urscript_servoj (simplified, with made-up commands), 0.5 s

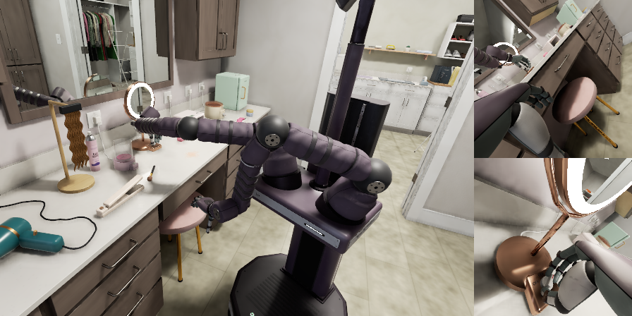R joints 31 74 -86 58 36 41 54, 251 -905 863, -10 -12 -99, -53 -83 15, 18, tips 16 25 139, 23 60 140, 3 57 140, -13 53 136, -27 55 121. L joints -48 79 0 110 -49 -44 -13, 309 -344 707, 2 -39 -92, 30 88 -36, 114, tips 15 24 137, 21 -109 141, 4 -109 140, -13 -110 136, -28 -108 120. Torso joints 523. Camera 897 398 1474, -65 -63 -44, -72 69 8
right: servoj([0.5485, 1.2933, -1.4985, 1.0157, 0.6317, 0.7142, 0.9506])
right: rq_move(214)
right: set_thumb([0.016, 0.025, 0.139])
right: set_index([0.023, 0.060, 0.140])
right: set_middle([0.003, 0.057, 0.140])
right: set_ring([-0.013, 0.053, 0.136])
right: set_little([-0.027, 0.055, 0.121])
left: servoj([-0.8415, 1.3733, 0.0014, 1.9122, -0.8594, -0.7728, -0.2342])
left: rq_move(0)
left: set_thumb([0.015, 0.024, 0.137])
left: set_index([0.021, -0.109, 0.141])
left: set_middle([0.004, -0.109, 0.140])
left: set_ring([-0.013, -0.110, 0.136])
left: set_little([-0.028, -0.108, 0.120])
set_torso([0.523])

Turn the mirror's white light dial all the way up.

right: servoj([0.6286, 1.3454, -1.5397, 0.8311, 0.5678, 0.9584, 1.2531])
right: rq_move(247)
right: set_thumb([0.017, 0.046, 0.133])
right: set_index([0.020, 0.045, 0.134])
right: set_middle([0.005, 0.047, 0.134])
right: set_ring([-0.012, 0.052, 0.136])
right: set_little([-0.027, 0.056, 0.121])
left: set_little([-0.028, -0.111, 0.118])
